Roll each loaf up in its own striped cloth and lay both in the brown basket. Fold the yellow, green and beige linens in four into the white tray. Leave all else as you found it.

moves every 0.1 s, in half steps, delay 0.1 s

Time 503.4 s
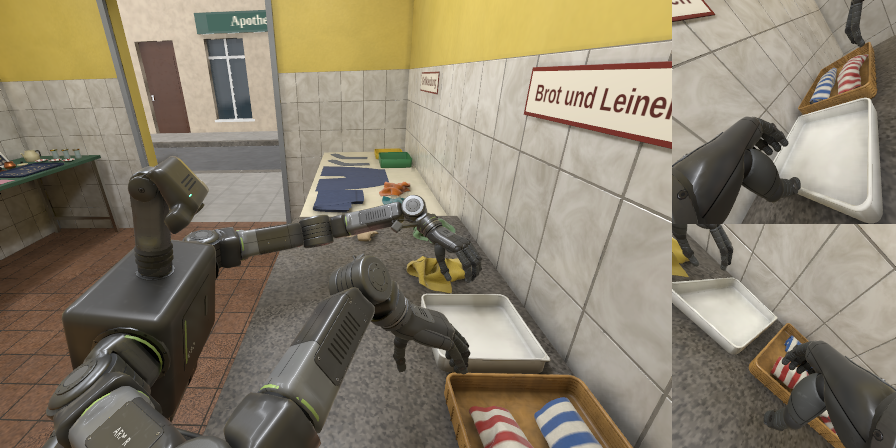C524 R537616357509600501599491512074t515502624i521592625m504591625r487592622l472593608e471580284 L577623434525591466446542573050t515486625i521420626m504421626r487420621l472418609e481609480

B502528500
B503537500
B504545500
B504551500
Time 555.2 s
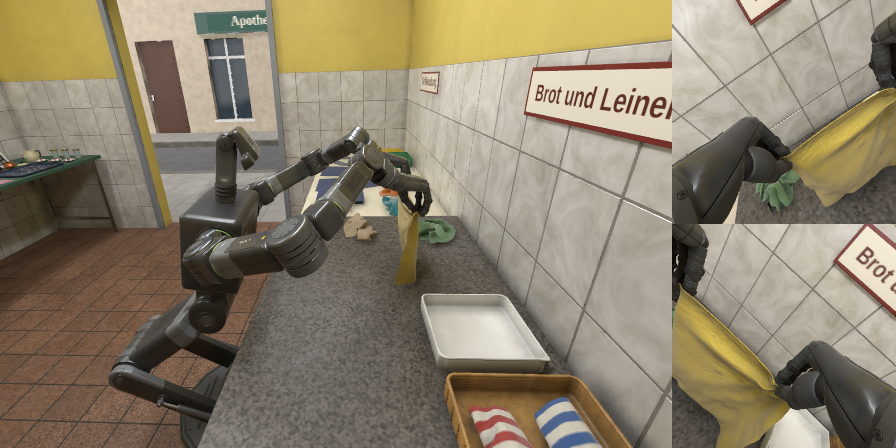C524 R553589465531595508592468523000t514539625i522549625m505550626r488547622l472549609e478576389 L552589518529594482406531511000t513458624i521449626m501449626r487453621l472451610e473583591

R454520499 L456520499498500498500
R456518497500498498500 L456520499
R458522497 L458522499500500498500
R460524500 L458522497e484504520
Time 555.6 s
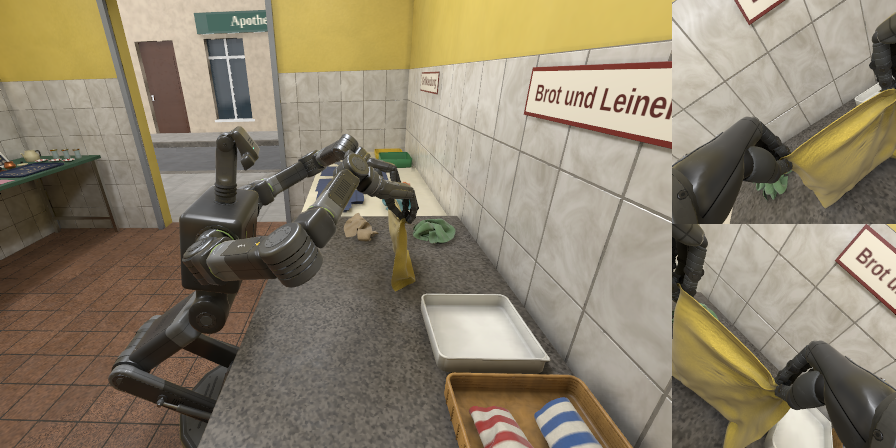C524 R544594464533594508591466524000t514539625i522549625m505550626r488547622l472549609e475578383 L543594518531593481406533511000t513458624i521449626m501449626r487453621l472451610e470585596

R460524500500500498500 L458522497
R460524500 L460522500500500498500
R460524498 L460526500
R460526498500500500500 L460528500
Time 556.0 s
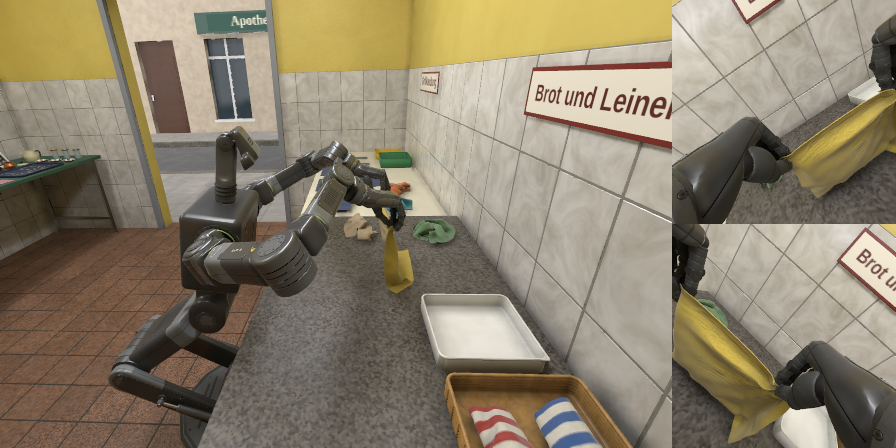C524 R536600464534594508591465523000t514539625i522549625m505550626r488547622l472549609e473580380 L534599517533593482407535511000t513458624i521449626m501449626r487453621l472451610e467587600

R462526498 L462528498500500500500
R462528500500500498500 L462526498498500498500
R462528500 L462526498
R462528498 L462528500500500498500
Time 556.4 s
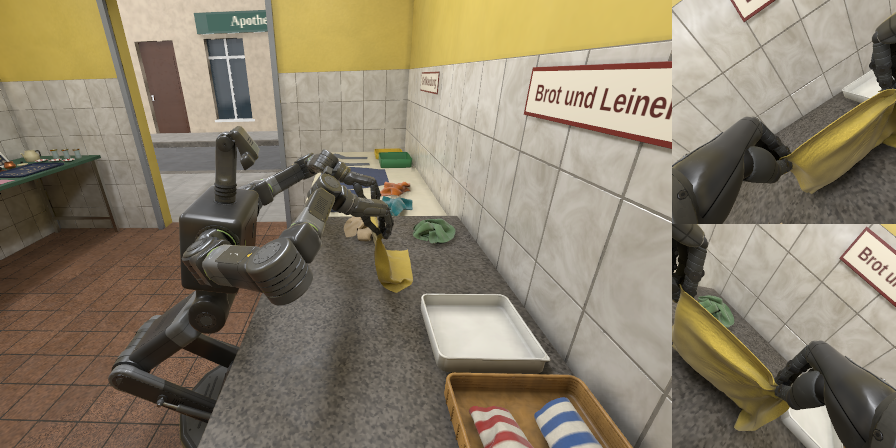C524 R528606464535593509590464523000t514539625i522549625m505550626r488547622l472549609e471582377 L526606517534592481407536510000t513458624i521449626m501449626r487453621l472451610e464590603

R466526498500500500500 L466526500
R470524499 L470524499
R476518499500500498500 L476518499e493502507
R484512500e496500496 L482512500
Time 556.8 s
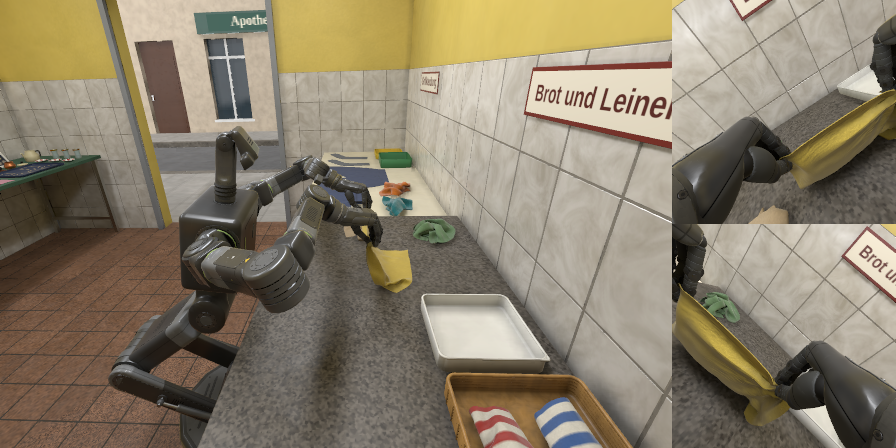C524 R522611464536593509590463523000t514539625i522549625m505550626r488547622l472549609e471584375 L520612517534592481407536510000t513458624i521449626m501449626r487453621l472451610e463592605

R490506499 L490506499
L496500500500500498500
L498500500
hold
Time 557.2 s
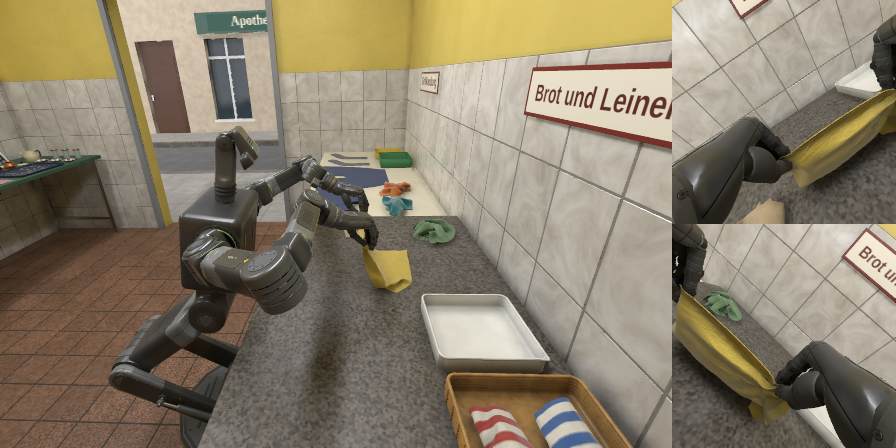C524 R520613464536593509590463523000t514539625i522549625m505550626r488547622l472549609e470584375 L518613517535592481408537510000t513458624i521449626m501449626r487453621l472451610e462591605

hold
hold
L496496500
hold
L498496498
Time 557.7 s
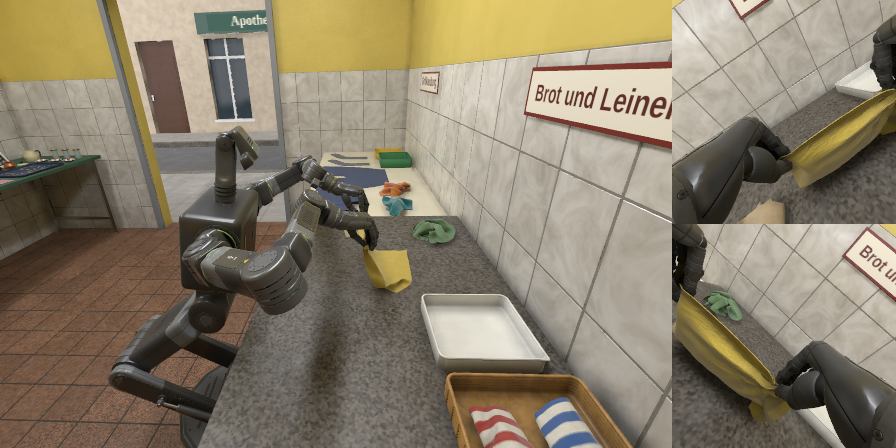C524 R520613464536593509590463523000t514539625i522549625m505550626r488547622l472549609e470584375 L518613517535592481408537510000t513458624i521449626m501449626r487453621l472451610e462591605

hold
hold
hold
R498490500502496498500
R498484500502492498500
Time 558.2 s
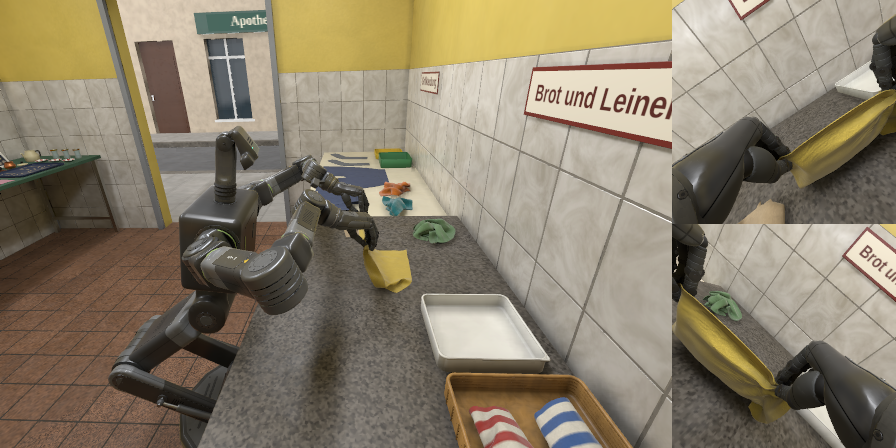C524 R520613464536593509590463524000t514539625i522549625m505550626r488547622l472549609e470584374 L518613517535592481408537510000t513458624i521449626m501449626r487453621l472451610e463591605

R496476500502488496500
R496470502503486494500
R494468501503484494500
R496468502500484496500
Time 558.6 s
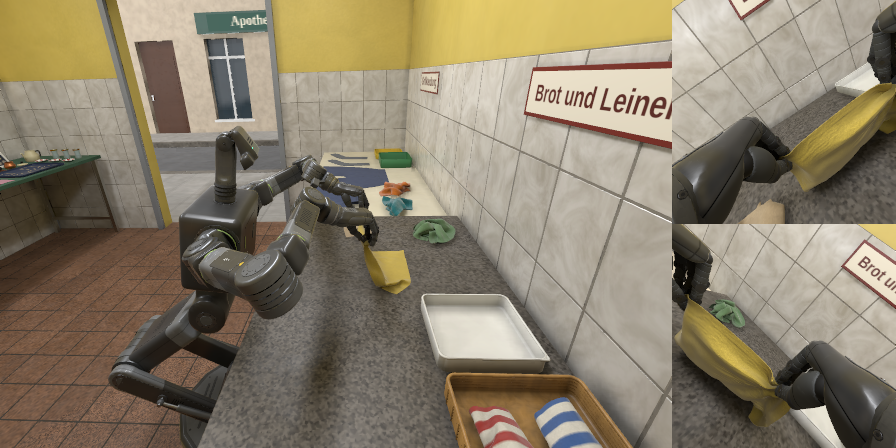C524 R520608464538592514586460531000t513539625i522549625m505550626r488547622l472549609e466584371 L518613517535592481408537510000t513458624i521449626m501449626r487453621l472451610e463591605

R496468504500482496500
R496466504503482494500
R494464503505484494500
R493464505503484494500
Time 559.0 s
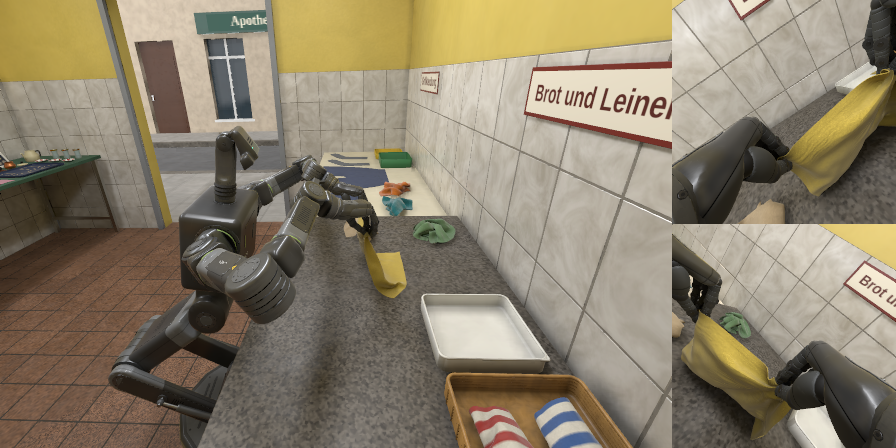C524 R519601465539590520580456541000t513539625i522549625m505550626r488547622l472549609e464585369 L518613517535592481408537510000t513458624i521449626m501449626r487453621l472451610e463591605

R493464509502484496500
R493464511502482496500
R491464513502482496500
R490464515504484496500
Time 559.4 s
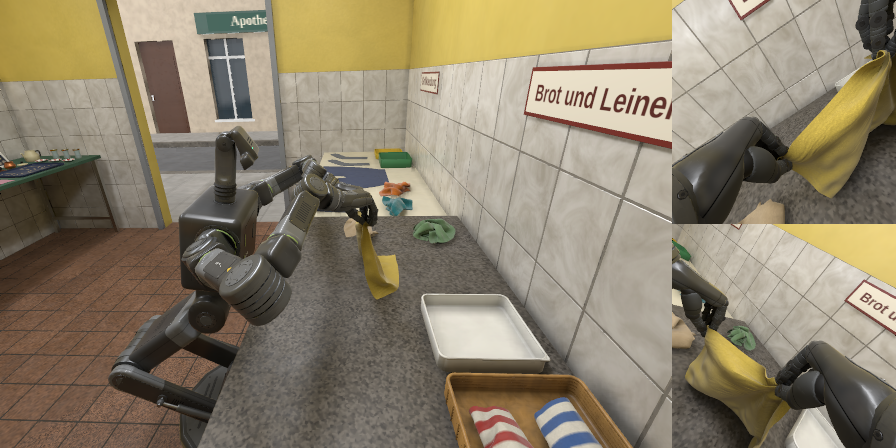C524 R518594467538589526573453550000t513539625i522549625m505550626r488547622l472549609e462584368 L518613517535592481408537510000t513458624i521449626m501449626r487453621l472451610e463591605

R490464517504484496500
R492468515502486496500
R495474511500490496500
R495480508502492498500e498492502
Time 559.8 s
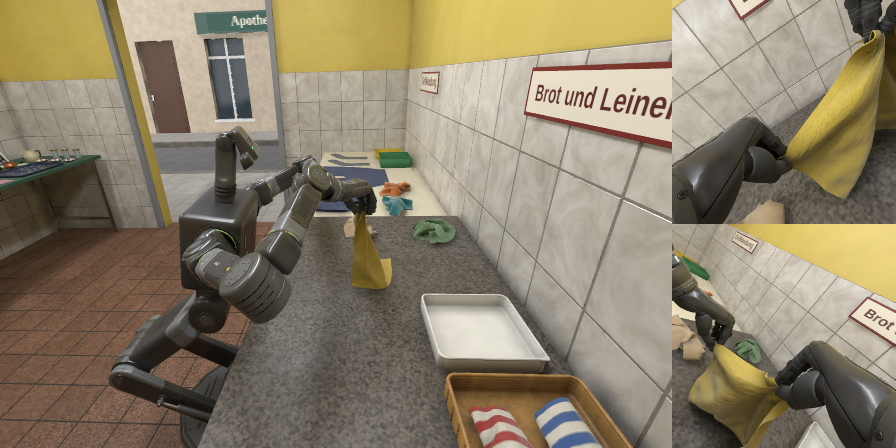C524 R517587470537587532566451556000t513539625i522549625m505550626r488547622l472549609e463583369 L518613517535592482408537510000t513458624i521449626m501449626r487453621l472451610e463591605

R495488506
hold
hold
hold
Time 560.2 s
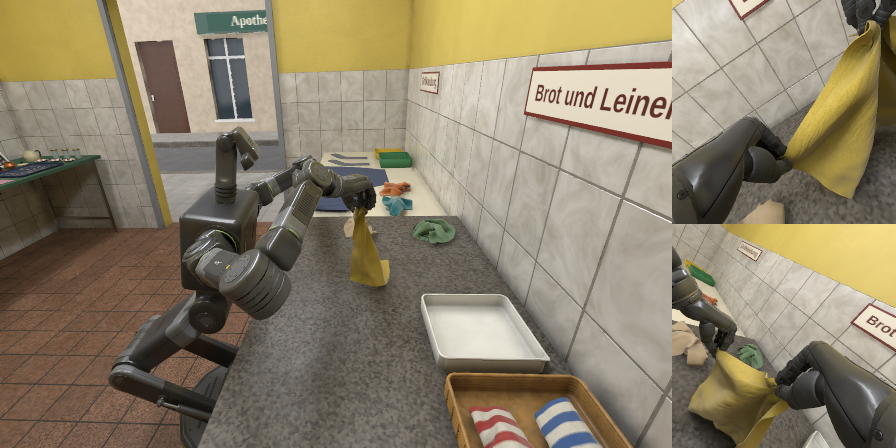C524 R516585471537587534565450558000t513539625i522549625m505550626r488547622l472549609e463582369 L518613517535592481408537510000t513458624i521449626m501449626r487453621l472451610e463591605

hold
hold
hold
hold
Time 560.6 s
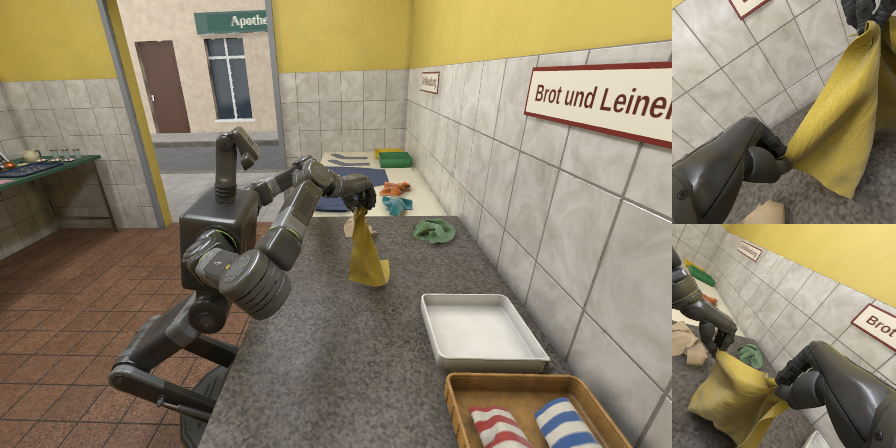C524 R516585471537587534565450558000t513539625i522549625m505550626r488547622l472549609e463582369 L518613517535592481408537510000t513458624i521449626m501449626r487453621l472451610e463591605

hold
hold
hold
hold
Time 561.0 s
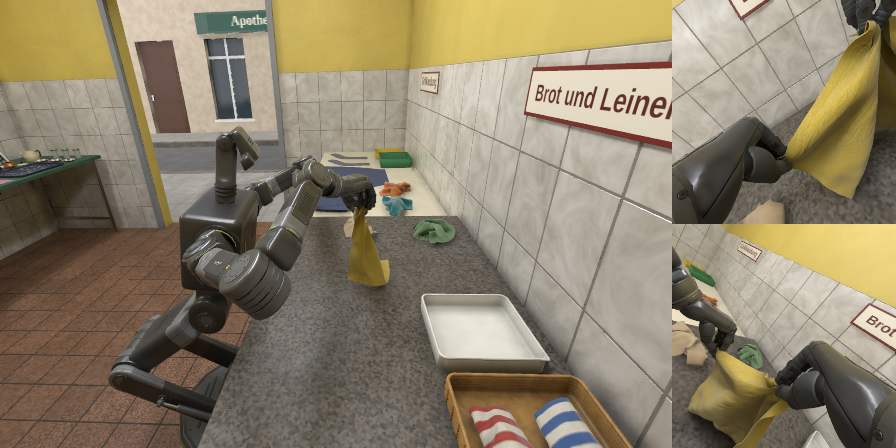C524 R516585471537587534565450558000t513539625i522549625m505550626r488547622l472549609e463582369 L518613517535592481408537510000t513458624i521449626m501449626r487453621l472451610e463591605

hold
hold
hold
R498496498 L498488504
R500496496498502498500 L497476508498500498500
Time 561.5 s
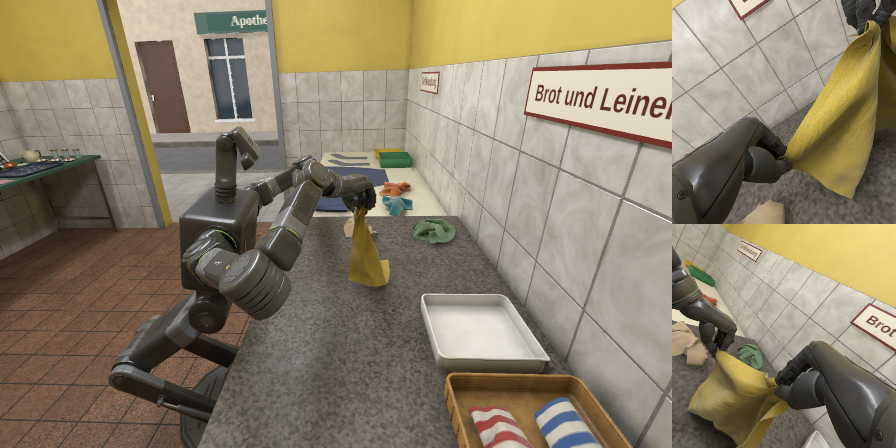C524 R516585471537587534565450558000t513539625i522549625m505550626r488547622l472549609e463582369 L518613517535592482408537510000t513458624i521449626m501449626r487453621l472451610e462591605

R503494492498504498500 L497464510498500496500
R503494492500504500500 L497458512498500496500
R503494490500504500500 L499454512498500496500
R503494490500506500500 L499452510498500496500
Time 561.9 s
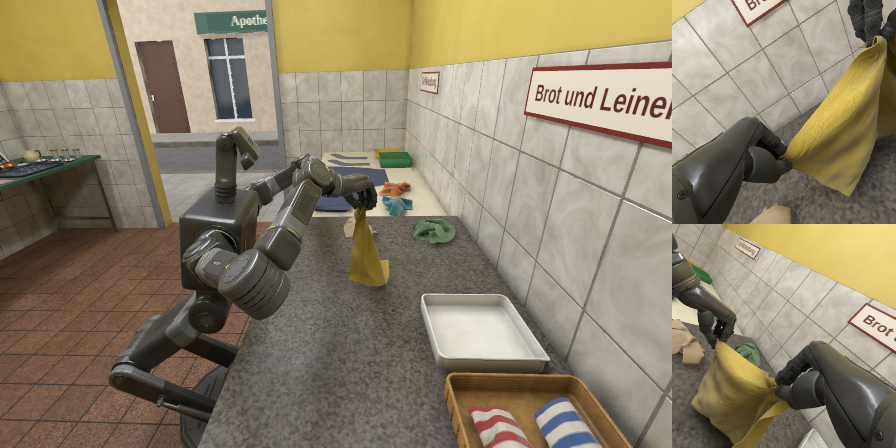C524 R517585470538587533566450556000t513539625i522549625m505550626r488547622l472549609e462582369 L518605519537591480409539510000t513458624i521449626m501449626r487453621l472451610e460589606

R505494490500506500500 L499452506500500496500
R505494490500504500500 L498452504500500496500
R505494490500504500500 L500452502499498494500
R503492492500506498500 L500452500499498494500e498480496
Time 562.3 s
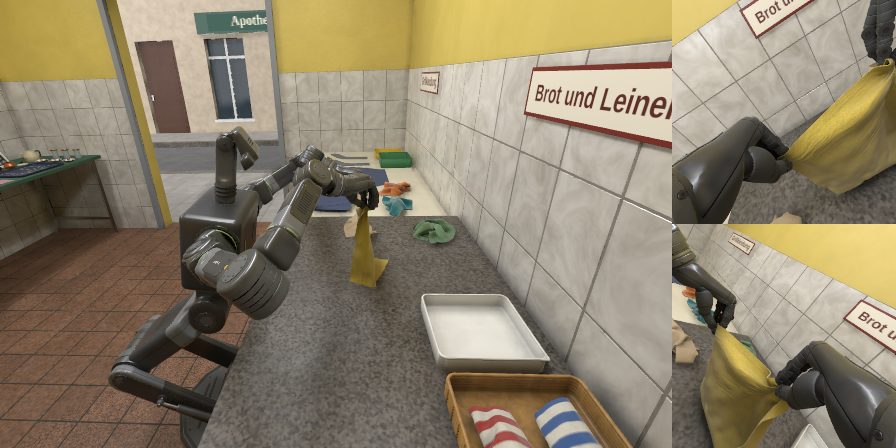C524 R519584468539587531568450554000t513539625i522549625m505550626r488547622l472549609e462582368 L519595520540590480410542510000t513458624i521449626m501449626r487453621l472451610e460586606

R503492492 L498450498499500494500e497474492
R503494492498504500500 L498450496499500494500
R503496490498506500500 L499454494
R503492492 L501452492498500496500
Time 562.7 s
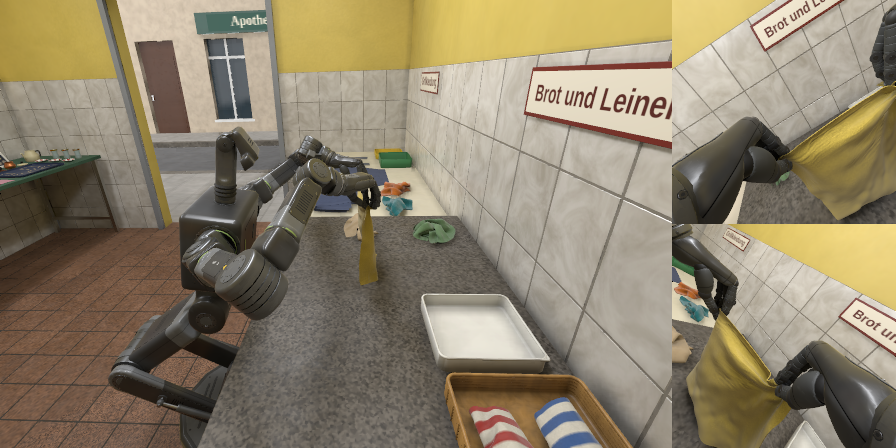C524 R520583466540587529570450552000t513539625i522549625m505550626r488547622l472549609e462581368 L519585519544588480412546509000t513458624i521449626m501450626r487453621l472451610e460581604

R503494492500504500500 L499458490499500494500
R503494492500504500500 L499462490
R503496494500504500500 L499470492500498496500
R500496496 L498476496
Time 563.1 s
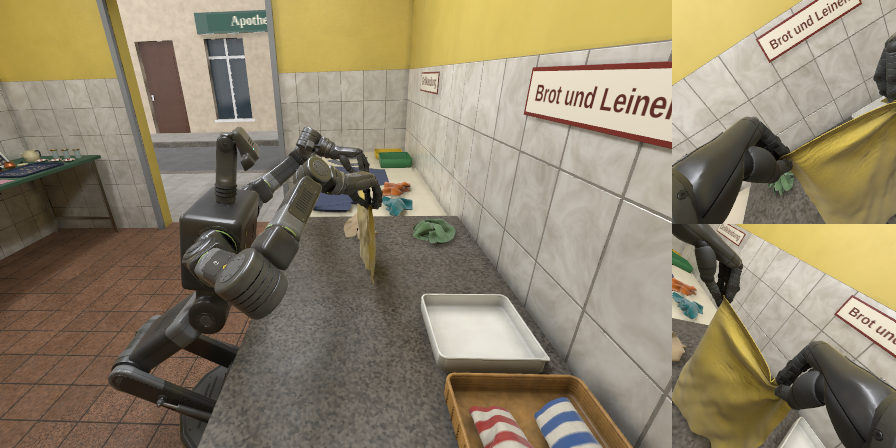C524 R521582464542587528571450549000t513539625i522549625m505550626r488547622l472549609e461581368 L520577517546586479413548508000t513458624i521449626m501450626r487453621l472451610e461577601

L498486498
R498496500
hold
R498498500
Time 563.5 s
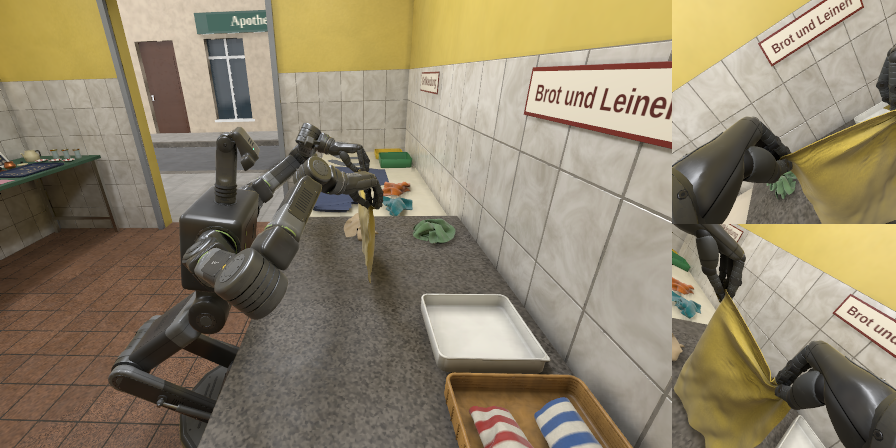C524 R522582464542587528571450549000t513539625i522549625m505550626r488547622l472549609e461581368 L520575517547586480413549508000t513458624i521449626m501450626r487453621l472451610e462577600

hold
hold
hold
hold
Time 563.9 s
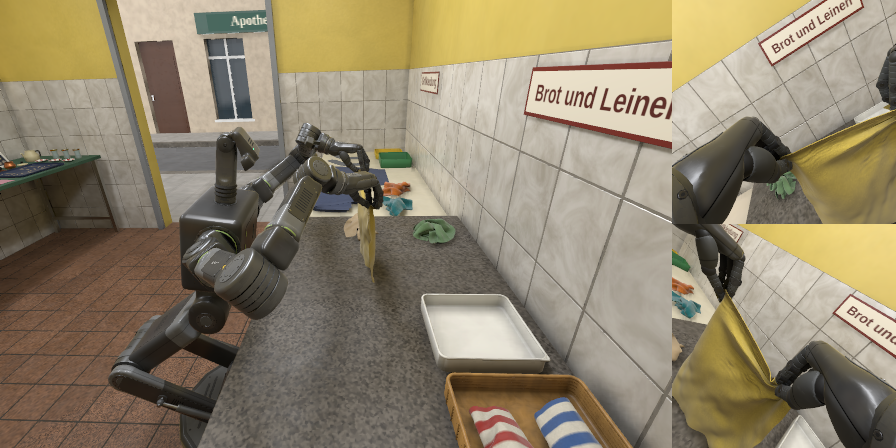C524 R522582464542587528571450549000t513539625i522549625m505550626r488547622l472549609e461581368 L520575517547586480413549508000t513458624i521449626m501450626r487453621l472451610e462577600

hold
hold
hold
hold
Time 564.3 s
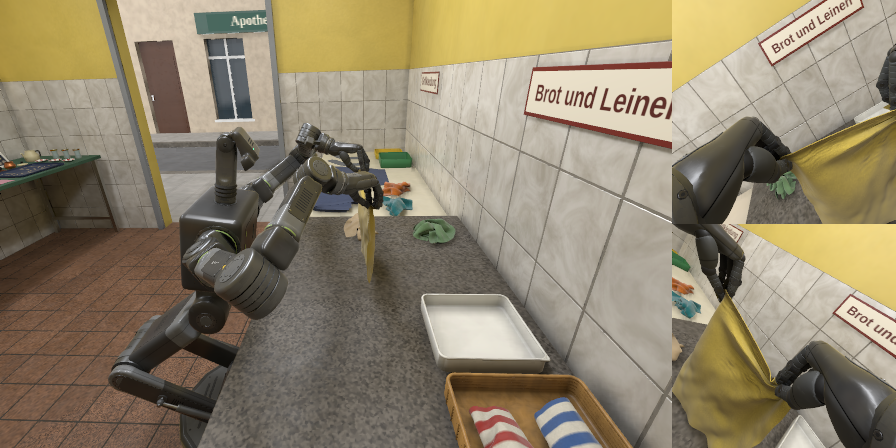C524 R522582464542587528571450549000t513539625i522549625m505550626r488547622l472549609e461581368 L520575517547586480413549508000t513458624i521449626m501450626r487453621l472451610e462577600

hold
hold
hold
hold
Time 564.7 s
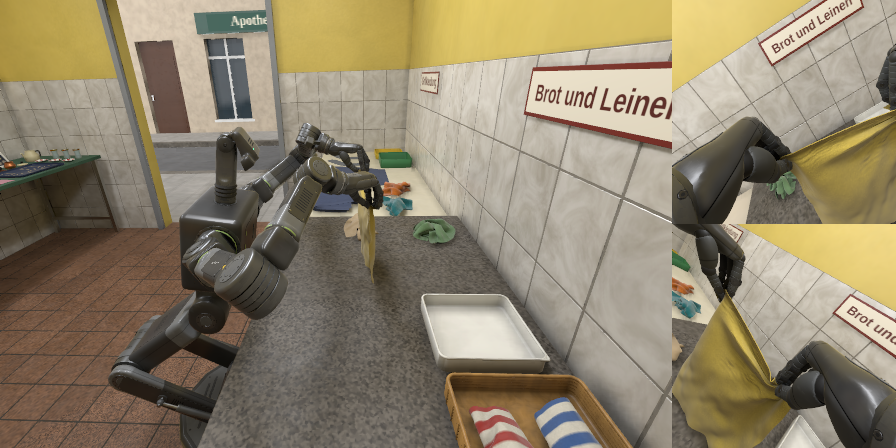C524 R522582464542587528571450549000t513539625i522549625m505550626r488547622l472549609e461581368 L520575517547586480413549508000t513458624i521449626m501450626r487453621l472451610e461577601

hold
hold
hold
hold
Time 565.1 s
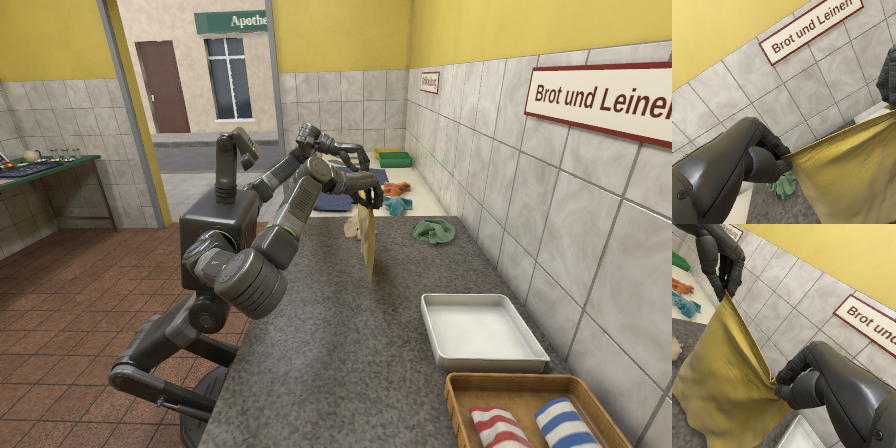C524 R522582464542587528571450549000t513539625i522549625m505550626r488547622l472549609e461581368 L520575517547586480413549508000t513458624i521449626m501450626r487453621l472451610e461577601

hold
hold
hold
R508498501 L508498501
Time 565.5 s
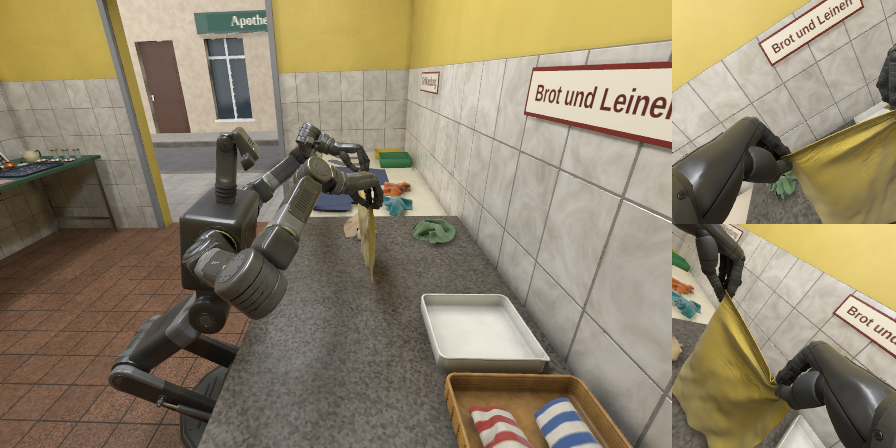C524 R522582464542587528571450549000t513539625i522549625m505550626r488547622l472549609e461581368 L520575517547586480413549508000t513458624i521449626m501450626r487453621l472451610e461577600

R520498500 L520496502
R532498502 L532496502498500498500
R538500500500500498500 L538494502
R540500500 L538494502e509500491
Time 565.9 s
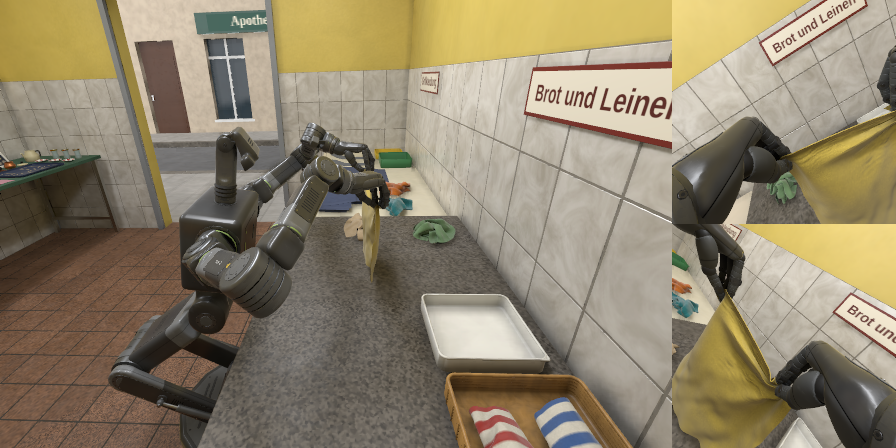C524 R528582464542586528571450549000t513539625i522549625m505550626r488547622l472549609e464582370 L526574517547586479414550508000t513458624i521449626m501450626r487453621l472451610e463578599

R540498502502500498500 L538496502500500498500e509500491
R538498502 L538496500e509500491
R538500502 L538496502e511506493
R536498500500498498500 L536494502498500498500
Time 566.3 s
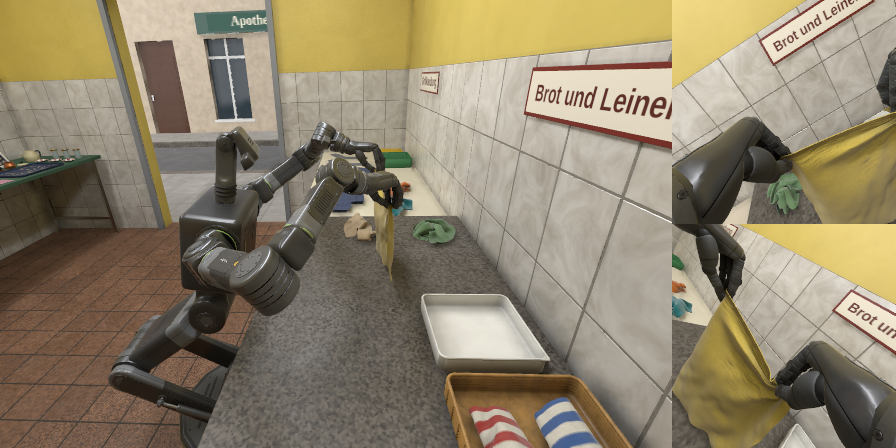C524 R537582465542586529571449548000t513539625i522549625m505550626r488547622l472549609e467582373 L535574517548585479414550508000t513458624i521449626m501450626r487453621l472451610e465578597

R534498500 L534496502
R534500502 L532498502500500496500
R532500502502500498500 L532498502
R532500502e513498513 L532498502
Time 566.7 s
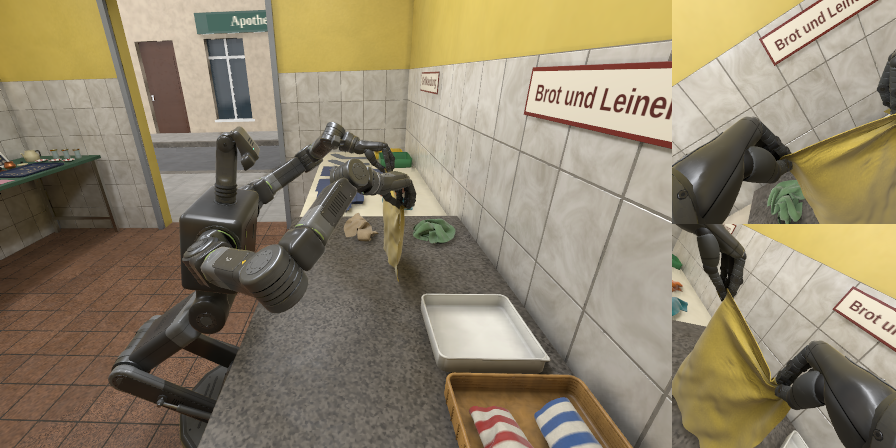C524 R545583465542586530570448549000t513539625i522549625m505550626r488547622l472549609e470583375 L543574518549584479415552508000t513458624i521449626m501450626r487453621l472451610e468579595

R532500502 L532496502
R530498501500500498500 L530496501498500498500
R530502501500500498500 L530500503
R530506503 L530502501
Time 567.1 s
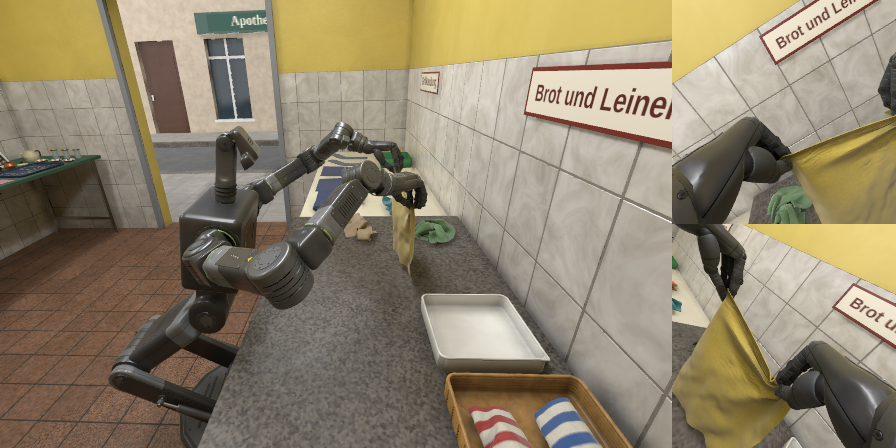C524 R552583465543585530570447549000t513539625i522549625m505550626r488547622l472549609e473583378 L550574518550584479415552507000t513458624i521449626m501450626r487453621l472451610e470580593

R532514503502500498500 L530504501500500498500
R530522503 L530508501500500496500
R528528503500500496500 L530514501
R522530502 L522516500
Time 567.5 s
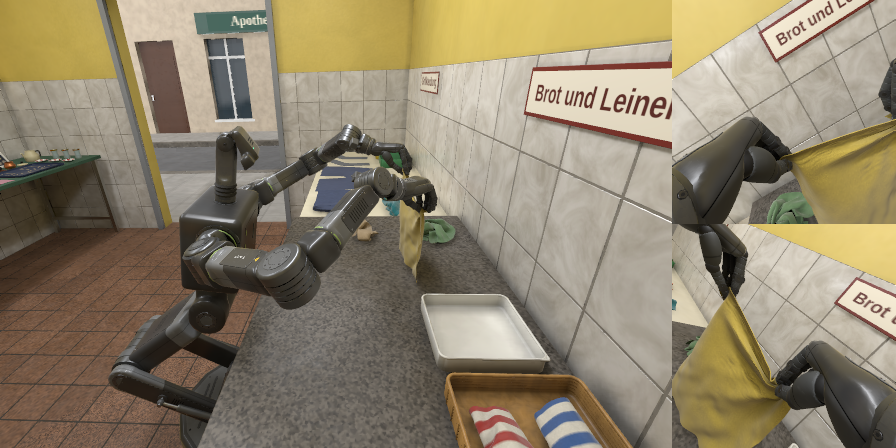C524 R559588466544584531569446548000t513539625i522549625m505550626r488547622l472549609e476586380 L557576518551583479416553508000t513458624i521449626m501450626r487453621l472451610e473582591

R514528502 L514516502498498498500
R502522502 L500516502e497504506
R490518501500500500500 L488514501500500500500
R478516500 L478512500
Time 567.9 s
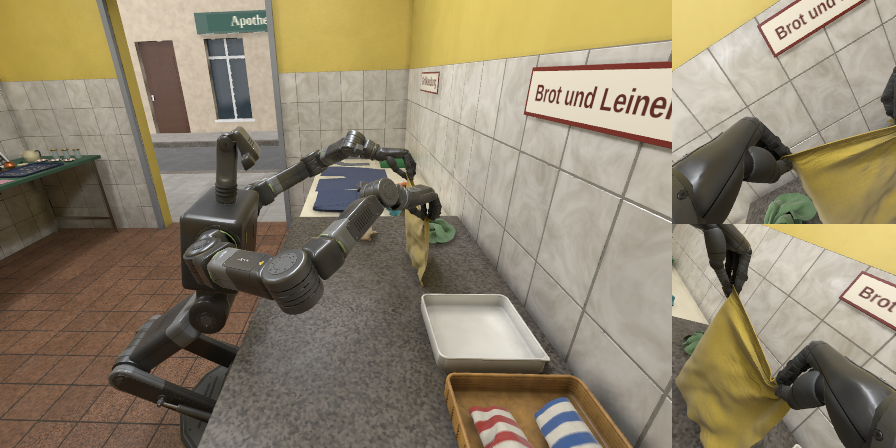C524 R561593467544584531569446548000t513539625i522549625m505550626r488547622l472549609e476589380 L558580518551583479416554507000t513458624i521449626m501450626r487453621l472451610e473583592

R470514499500500502500 L470514501
R462514498 L464516500500500502500
R458514497498500502500e482496482 L458518499
R456512497e482498482 L456518499502500502500
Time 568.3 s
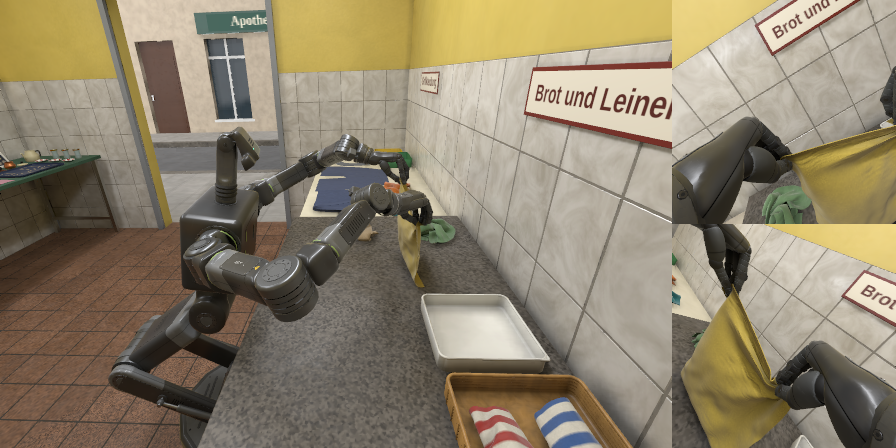C524 R553597466543585530569447549000t513539625i522549625m505550626r488547622l472549609e473589376 L551584518551584479415553507000t513458624i521449626m501450626r487453621l472451610e470585595

R456510499e482506480 L454516501
R456514499500500502500e484508482 L456516499500502502500
R458514497498500502500 L460518500500502504500
R462514498498500502500 L464520500
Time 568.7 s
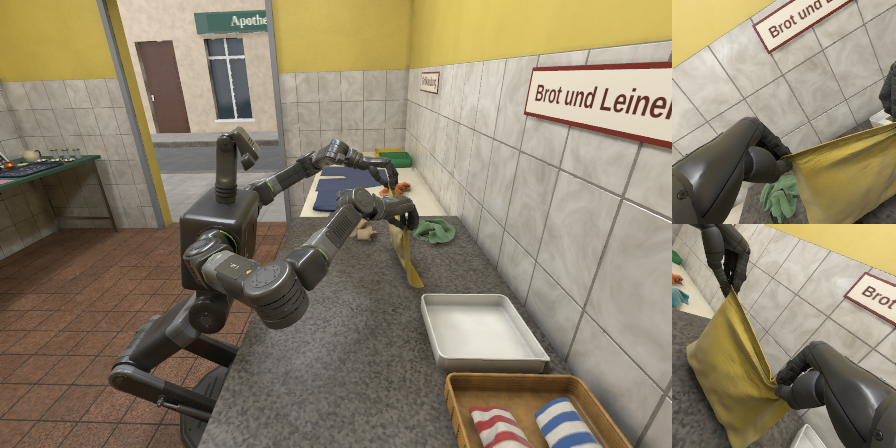C524 R545600465543585530570448549000t513539625i522549625m505550626r488547622l472549609e469590372 L542588518549584479415552508000t513458624i521449626m501450626r487453621l472451610e468586599

R466516498 L466520500
R468516498498498502500 L468520498500500502500
R468516498 L468520500
R468518498500500502500 L468520500502500502500
